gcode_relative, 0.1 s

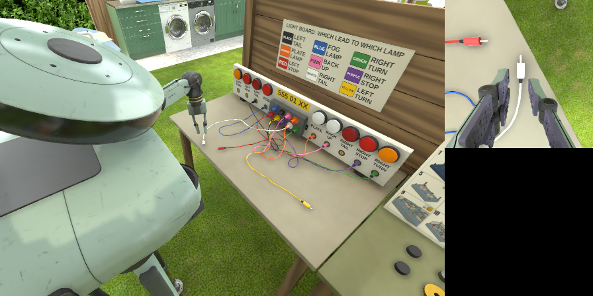R 542 402 906, -2 -21 -98, -87 49 -9, 24. Base. Camera 136 -345 1559, 43 60 -68, 81 -59 -1

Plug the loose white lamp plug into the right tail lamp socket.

G91 G1 X-0.3 Y0.2 Z-3.0
